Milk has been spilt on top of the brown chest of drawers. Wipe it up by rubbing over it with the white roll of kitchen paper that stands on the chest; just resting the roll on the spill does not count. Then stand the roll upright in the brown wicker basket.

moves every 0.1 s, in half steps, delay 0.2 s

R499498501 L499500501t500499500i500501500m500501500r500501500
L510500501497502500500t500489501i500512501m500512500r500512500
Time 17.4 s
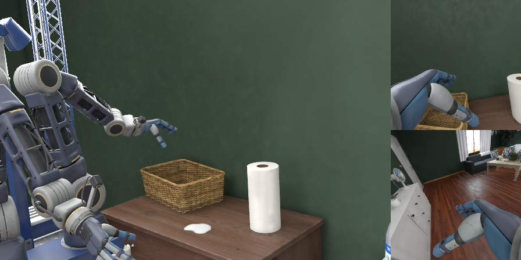C511 R457602464583553518512516402080t513490603i518589604m503590605r489590602e370513507 L469578638570571503465539415081t513510603i518411604m503411605r489410602e385513560

L528504503494504500500t500488501i500514501r500512500
L549506504490506499500t500488500i500511500m500512500r500511500
L569510505487508499500t500495500m500505500
L586512507484510499500i500501500m500501500r500504500
L599514509482514498500t500488500i500507500m500504500
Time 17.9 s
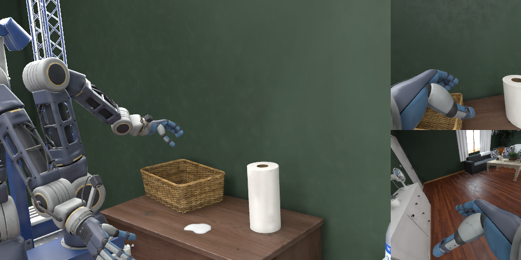C511 R457602464583553518512516402080t513490603i518589604m503590605r489590602e370513507 L477580638571571497462534414059t513497604i518426605m503424605r489423602e390512565

L606516508482514498500t500498500i500501500m500502500
L607516506480514497500
L607514506480514497500
L609514508480514497500
L609516508480512497500
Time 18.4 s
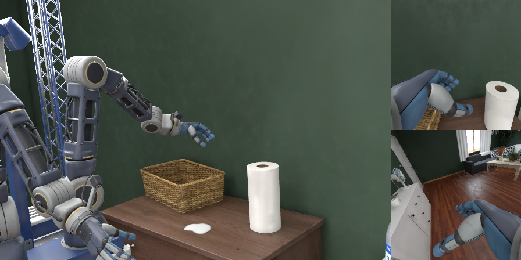C511 R457602464583553518512516402080t513490603i518589604m503590605r489590602e370513507 L506584638569568475451519415053t513493604i518428605m503427605r490426602e415512577

L606516508480512497500
L599514506482512498500
L588512506484512499500
L569508505487508499500
L549506504490506499500
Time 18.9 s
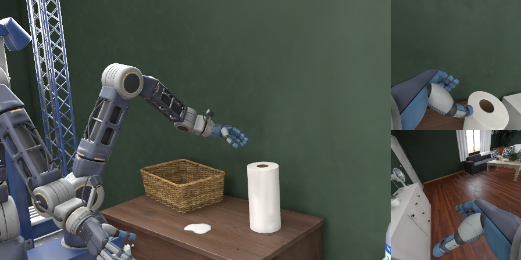C511 R457602465583553518512516402080t513490603i518589604m503590605r489590602e370513507 L535589639565561455440505420055t513494604i518427605m503427605r490426602e440521587

L530502502494504497500
hold
hold
L497498503
hold
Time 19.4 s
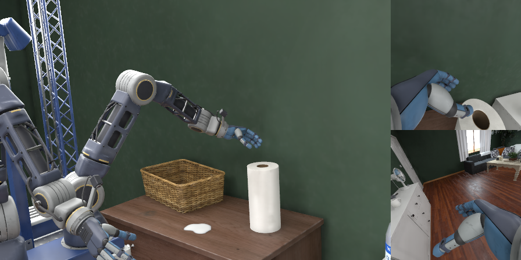C511 R457602465583553518512516402080t513490603i518589604m503590605r489590602e370513507 L545590639564557448437500422055t513494604i518427605m503427605r490426602e449527592

L504506496500500503500e499502504
L514518489503500506500e507506501
L526532480506500506500
L534546475508500509500
L534552475506500509500
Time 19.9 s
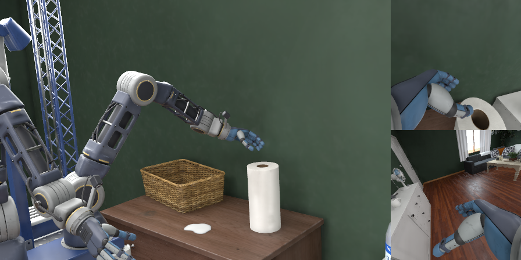C511 R457602465583553518512516402080t513490603i518589604m503590605r489590602e370513507 L548593638563559449437500422055t513494604i518427605m503427605r490426602e450528593

L527550479
L518540485
L511532489
L507524493
L506522494
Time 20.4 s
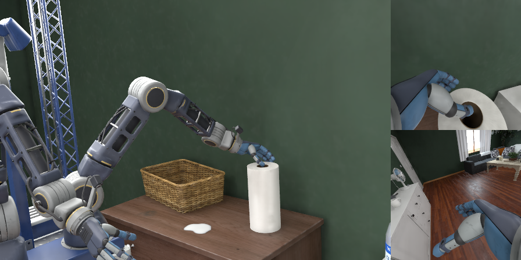C511 R457602465583553518512516402080t513490603i518589604m503590605r489590602e370513507 L556606632560564451437500422055t513494604i518427605m503427605r490426602e458533592

L503514497
hold
hold
hold
hold
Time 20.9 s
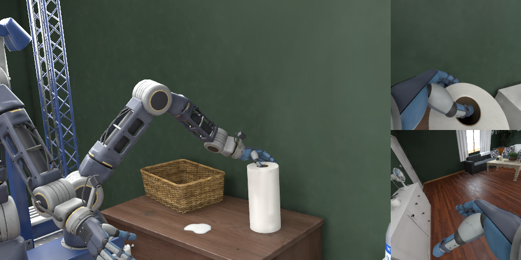C511 R457602464583553518512516402080t513490603i518589604m503590605r489590602e370513507 L557611630560563451437500422055t513494604i518427605m503427605r490426602e461535592

hold
L496496501t499501500
hold
L497496503
hold
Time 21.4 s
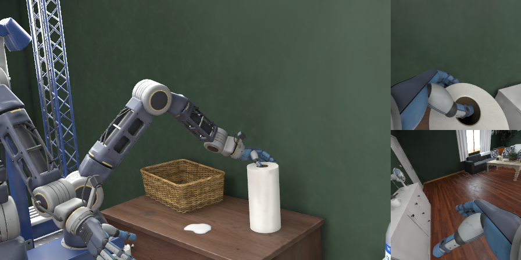C511 R457602465583553518512516402080t513490603i518589604m503590605r489590602e370513507 L557610630560564451437500422055t513495604i518427605m503427605r490426602e461535592

hold
L496496501t500495500i500505500m500505500r500505500
L496494499
Lt500495500i500505500m500505500r500505500
L497496500t500495500i500505500m500505500r500505500
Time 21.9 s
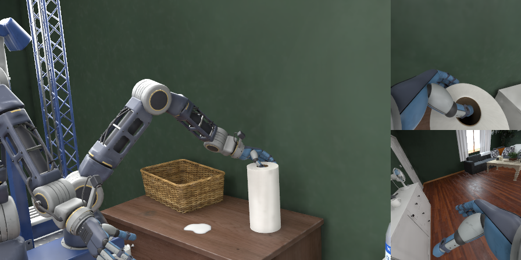C511 R457602465583553518512516402080t513490603i518589604m503590605r489590602e370513507 L557610631560564451437500422051t513493604i518430605m503429605r490429602e461535592

Lt500496500i500505500m500505500r500505500
Lt500496500i500505500m500505500r500505500
Lt500496500i500505500m500505500r500505500
Lt500496500i500505500m500505500r500505500
Lt500496500i500505500m500505500r500505500
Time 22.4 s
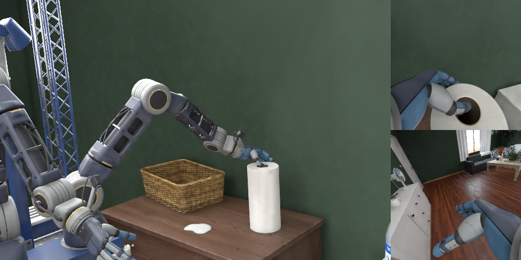C511 R457602465583553518512516402080t513490603i518589604m503590605r489590602e370513507 L557610630560564451437500422037t513486604i518438605m504437605r490436602e460535592

Lt500501500i500505500m500500499r500503500
Lt500495499i500502499m500502499r500501500
Lt501483496i500507498m500504498r500502499
Lt502473492i499512496m500508498r500504499
Lt502472492i499514496m500509498
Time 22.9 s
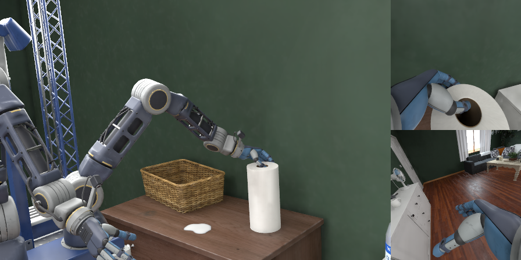C511 R457602465583553518512516402080t513490603i518589604m503590605r489590602e370513507 L557610631560564451437500422031t513485604i518442605m504440605r490440602e460535592

Li499516495m500510497
L496494501r501505499
L494476503t503474491
L490456501
L477436500
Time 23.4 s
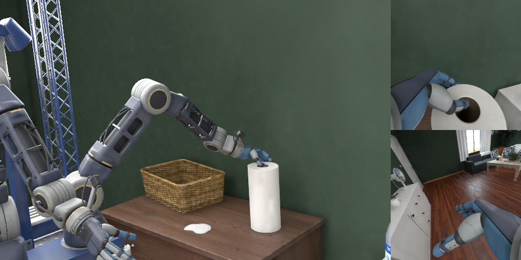C511 R457602465583553518512516402080t513490603i518589604m503590605r489590602e370513507 L556609630560564451437500422026t512481604i517443605m503442605r490441602e460535592

L459428501
L435444503500502500500
L417468501
L408486501500504500500
L405496501
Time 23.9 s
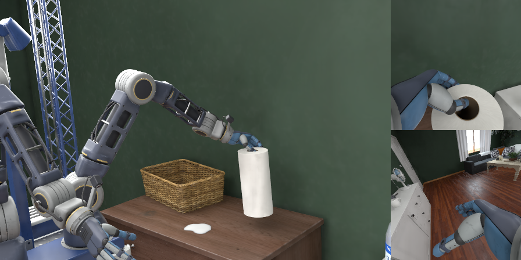C511 R457602465583553518512516402080t513490603i518589604m503590605r489590602e370513507 L546595631560564451436500423024t513480604i517444605m503443605r490442602e449526589

L405500501499504501500
L404500502
L405500501500504500500
L405502501500504500500r500504499
L404504500
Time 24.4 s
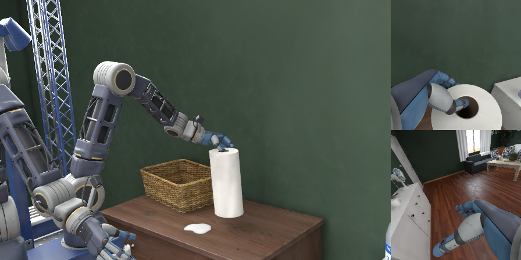C511 R457602465583553518512516402080t513490603i518589604m503590605r489590602e370513507 L520594631558564449435500424023t513479604i517445604m503443604r490442602e434518586

L405506501499504501500
L407512502
L408518501500504500500
L414524501500504500500
L422530501499504501500
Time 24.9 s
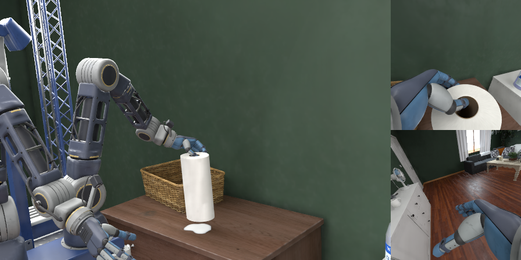C511 R457602465583553518512516402080t513490603i518589604m503590605r489590602e370513507 L494597631557564448432500426023t513479604i517445604m503443604r490442602e422514585

L439526501
L458520503500502500500
L476510501
hold
hold
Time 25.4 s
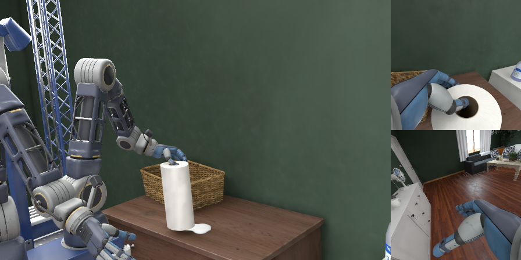C511 R457602465583553518512516402080t513490603i518589604m503590605r489590602e370513507 L478604631556564447431500428023t513479604i517445604m503443604r490442602e420515587

hold
hold
hold
L499500501
hold
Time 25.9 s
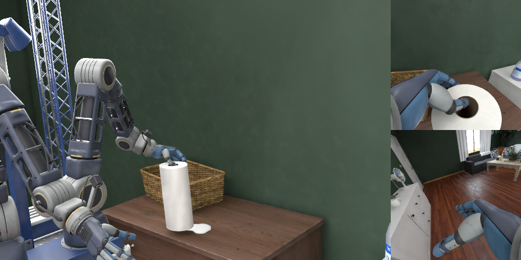C511 R457602465583553518512516402080t513490603i518589604m503590605r489590602e370513507 L477604631556564447431500428023t513479604i517445604m503443604r490442602e420515588

hold
hold
L503514500501500499500
L508528500503500497500t501476492i501513496r500504499
L516526499503500497500
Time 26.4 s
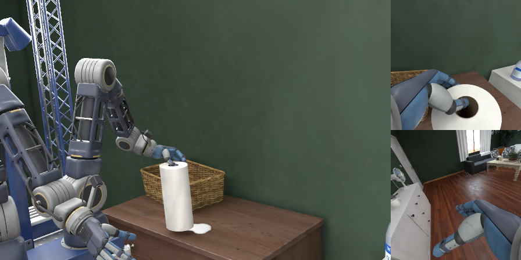C511 R457602465583553518512516402080t513490603i518589604m503590605r489590602e370513507 L478604631556564447431501428023t513479604i517445604m503443604r490442602e420515588

L524514499
L538506496
L551504495
L557502495
L557500495
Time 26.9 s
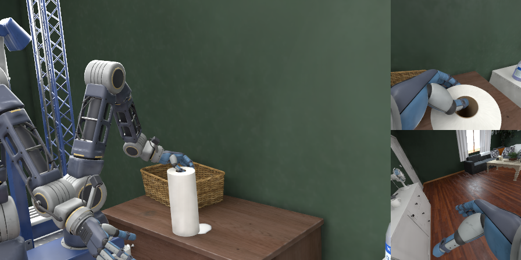C511 R457602465583553518512516402080t513490603i518589604m503590605r489590602e370513507 L485609630556564448430503428023t512479604i518445605m503443604r489443602e426517591

L557498495
L557498495
L558498496
L555496496
L544488496
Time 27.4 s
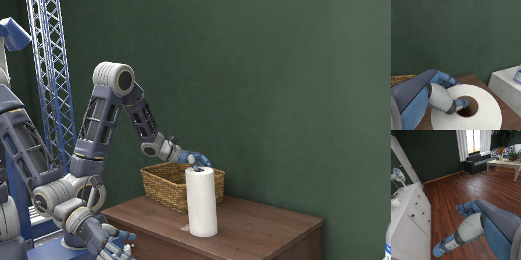C511 R457602465583553518512516402080t513490603i518589604m503590605r489590602e370513507 L502610628556564447430502428023t513479604i518445605m503443604r489443602e433519591

L531480497499500501500
L507472501
L480470506499498501500
L448478515
L422486524497500500500t503476492i499512497
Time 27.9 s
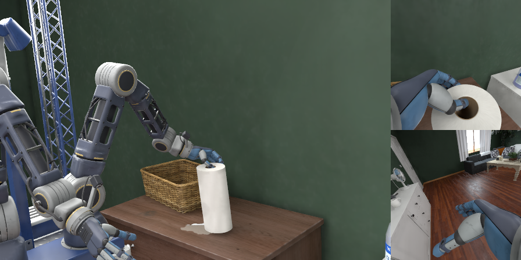C511 R457602465583553518512516402080t513490603i518589604m503590605r489590602e370513507 L510605628556564447430501428023t512480604i518445605m503443604r489443602e435519589

L414494529
L416496529
L419498529
L423500528
L439506518
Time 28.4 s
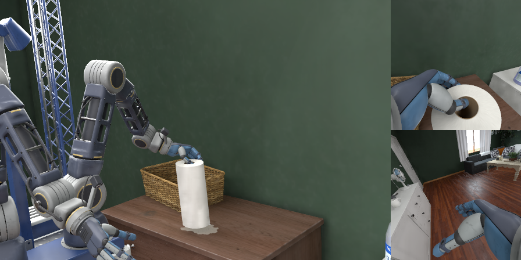C511 R457602465583553518512516402080t513490603i518589604m503590605r489590602e370513507 L490603634556563447431500428023t512480604i518445605m503443604r489443602e427517590

L459514507501500499500
L483518503503500497500
L501520501
L516518499501502499500
L525514497
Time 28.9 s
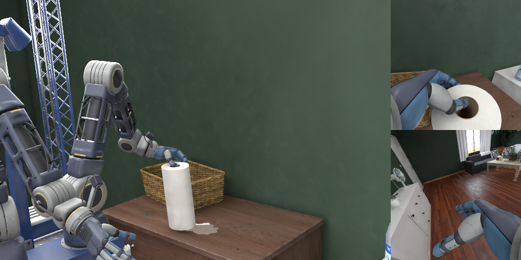C511 R457602465583553518512516402080t513490603i518589604m503590605r489590602e370513507 L479607638557564448431502428023t512480604i518445605m503443604r489443602e425517593

L540508497
L551502495
L558500493
L559500495
L558498496
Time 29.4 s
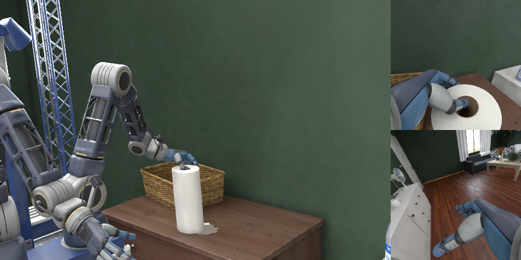C511 R457602465583553518512516402080t513490603i518589604m503590605r489590602e370513507 L489609636556564447430503429023t513479604i518445605m503443604r489443602e430519595

L557498495
L557498495i499513495
L552496496
L544488496500498500500
L531480497499498501500
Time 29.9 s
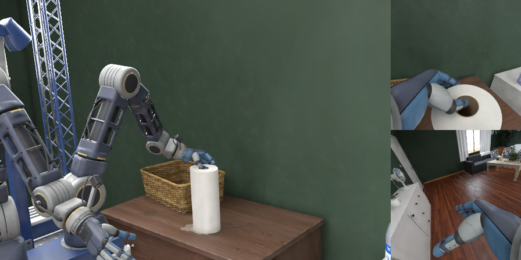C511 R457602465583553518512516402080t513490603i518589604m503590605r489590602e370513507 L506610635556564447430503429023t513479604i518445605m503443604r489443602e437521594

L507474501497500503500
L480470506497500503500
L448476515
L422488524
L415494528
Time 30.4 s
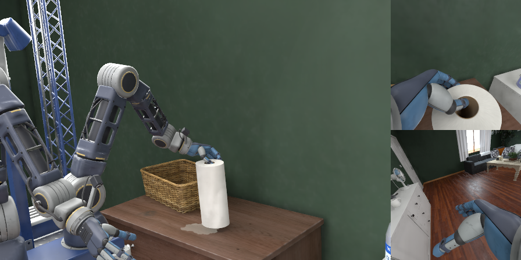C511 R457602465583553518512516402080t513490603i518589604m503590605r489590602e370513507 L508604635555564447430500428023t513479604i517445605m503443604r489443602e436520592

L416496529
L419498529
L423500528
L438506519
L458514508501500499500
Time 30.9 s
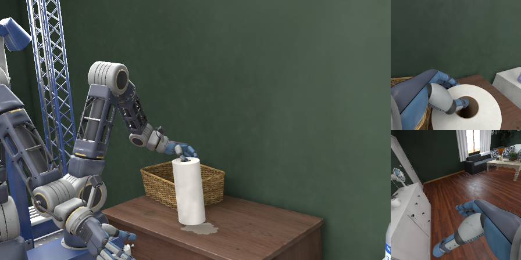C511 R457602465583553518512516402080t513490603i518589604m503590605r489590602e370513507 L486603642556564447431500428023t513479604i517445605m503443604r489443602e429518594

L483518503
L503520500501500499500
L516518499
L525512497501500499500
L540506497
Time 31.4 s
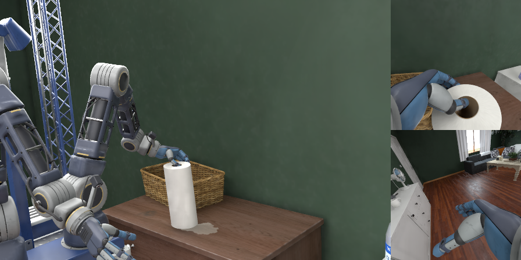C511 R457602465583553518512516402080t513490603i518589604m503590605r489590602e370513507 L480608644556564448431502428023t513479604i517445605m503443604r489443602e429520598

L552502496
L557500495
L557500495
L557498495
L557498495
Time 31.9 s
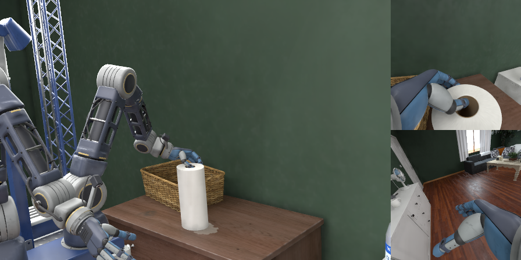C511 R457602465583553518512516402080t513490603i518589604m503590605r489590602e370513507 L493610643556564448431503428023t513479604i517445605m503444604r489443602e434522598

L558498493500500497500
L555496496
L545488497499500501500
L534476497496500504500
L518460499
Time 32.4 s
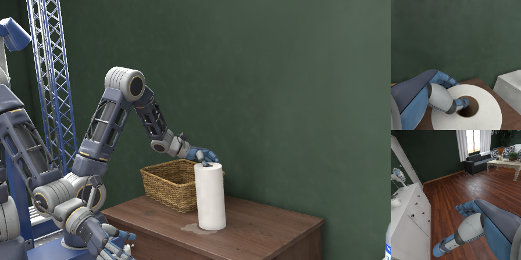C511 R457602465583553518512516402080t513490603i518589604m503590605r489590602e370513507 L509609641556564448430503428023t513479604i517445605m503444604r489443602e440524597

L507446501
L496434513500496500500
L489424523500490500500
L484420530499488501500
L484422530499490501500
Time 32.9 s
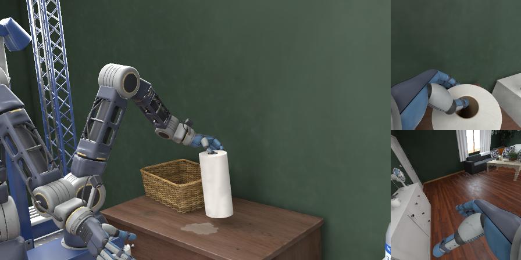C511 R457602465583553518512516402080t513490603i518589604m503590605r489590602e370513507 L513596642557564448432500427023t513479604i517445605m503444604r489443602e437521593

L487436524500492500500
L489454517501494501500
L493474510
L497490503
hold
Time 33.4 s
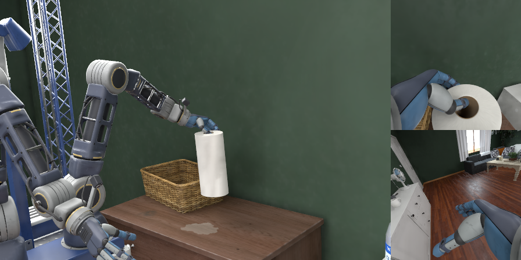C511 R457602465583553518512516402080t513490603i518589604m503590605r489590602e370513507 L510580648560565453438500421023t513479604i517445605m503444604r489443602e429517588

hold
L491480511499498499500
L487462524500494500500
L480450542501490501500
L471448559499488501500
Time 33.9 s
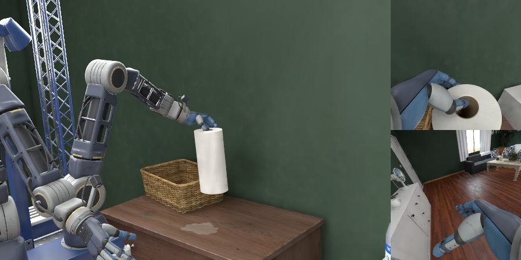C511 R457602465583553518512516402080t513490603i518589604m503590605r489590602e370513507 L509577650561565453439500421023t513479604i517445605m503444604r489443602e428516587

L463458573499488501500
L459476586501486501500
L457490590501486501500e514514542
L457500590499488501500e512518550
L456504592500488500500
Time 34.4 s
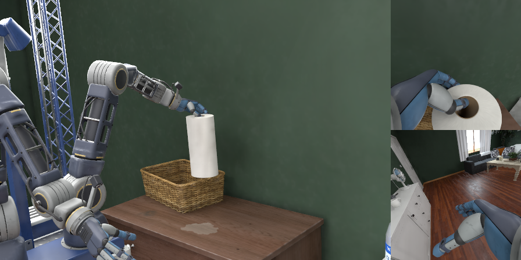C511 R457602465583553518512516402080t513490603i518589604m503590605r489590602e370513507 L501567669564566461449499414023t513479604i517445605m503444604r489443602e429518591

L456504592501486501500
L456502592501486501500
L459502592500488500500
L457506590499488501500
L457510590500486503500
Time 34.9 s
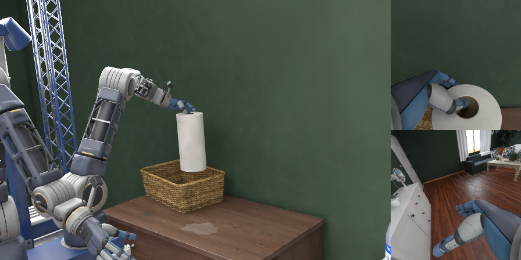C511 R457602465583553518512516402080t513490603i518589604m503590605r489590602e370513507 L490568695568567469459499409023t513479604i517445605m503444604r489443602e433524605

L459522586501484501500
L463540579500484500500
L470562563500490500500
L477580545
L486590525
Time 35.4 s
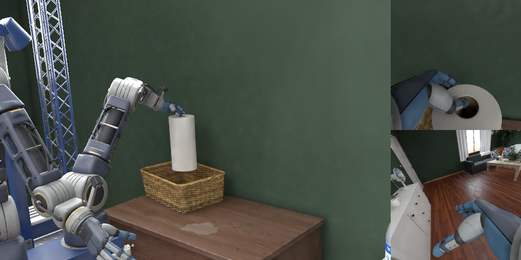C511 R457602465583553518512516402080t513490603i518589604m503590605r489590602e370513507 L480576718570568478472498404023t513479604i517445605m503444604r489443602e435536622

L493594510
L497582503
L499568501
L497548500
L497532500
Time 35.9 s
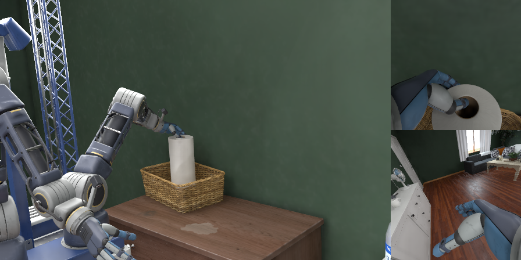C511 R457602465583553518512516402080t513490603i518589604m503590605r489590602e370513507 L478600723570568479472499404023t513479604i517445605m503444604r489443602e436545631

L497522500
L497516500
L497508500
hold
hold
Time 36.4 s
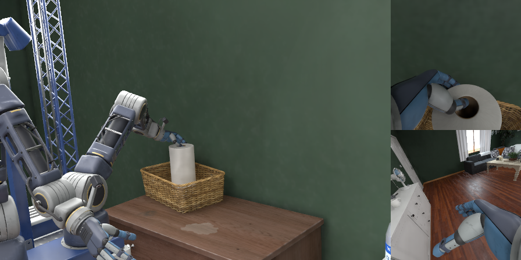C511 R457602465583553518512516402080t513490603i518589604m503590605r489590602e370513507 L478608723570568479472499404023t513479604i517445605m503444604r489443602e437548633

Lt500487497i500506498m501503499r500502500
Lt499500500i500501500m500501500r500501500
Lt500502500i500498500m500498500r500498500
Lt500503500i500496500m499496500r500496500
Lt500509499i500489500m500489500r500492500
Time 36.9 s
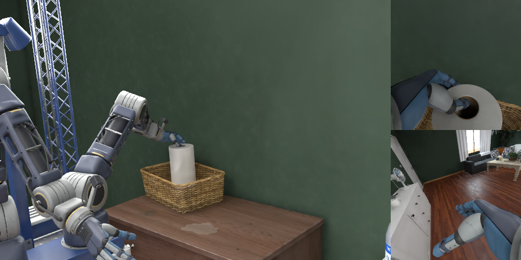C511 R457602465583553518512516402080t513490603i518589604m503590605r489590602e370512507 L478608723570568479472499404025t512481604i517444605m503443605r489443602e437548633

Lt500520499i500478500m500480500r500484501
Lt500515500i500483500m500485500r500485500
Lt500508500i500492500m500492500
Lt500501500
Lr500498500
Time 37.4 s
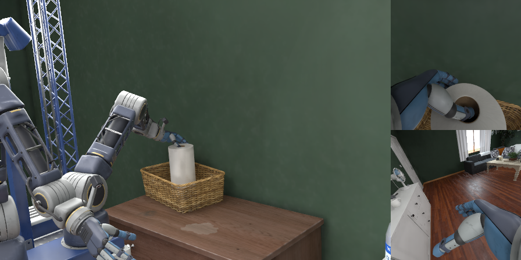C511 R457602465583553518512516402080t513490603i518589604m503590605r489590602e370513507 L478608723570568479472499404062t512499604i517423605m503424605r489426602e437548633

L496490501
L489472503
L479452504e482482493
L470436504
L462426498499500496500
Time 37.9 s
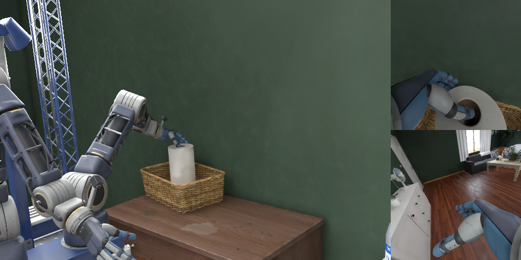C511 R457602465583553518512516402080t513490603i518589604m503590605r489590602e370513507 L476604723570568479472499404063t512499604i517424605m503423605r489423602e436547633

L452424488499500490500
L448428481499500487500
L449434480497500489500
L456446481497500492500
L468460487499500493500
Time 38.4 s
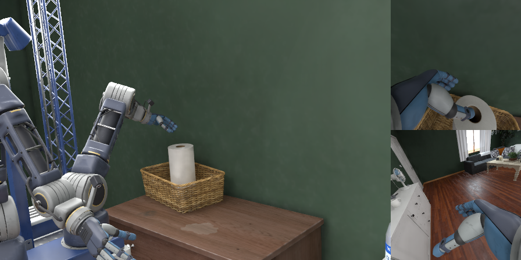C511 R457602465583553518512516402080t513490603i518589604m503590605r489590602e370513507 L465584721575563478472500404063t512499604i517424605m503423605r489423602e429539629

L479474493500500494500
hold
hold
hold
hold
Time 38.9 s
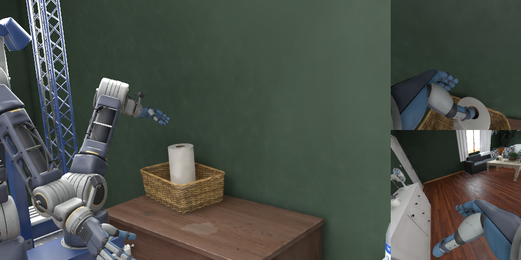C511 R457602465583553518512516402080t513490603i518589604m503590605r489590602e370513507 L459577718578559478473500404063t512499604i517424605m503423605r489423602e424535626

hold
hold
L497498500
hold
hold
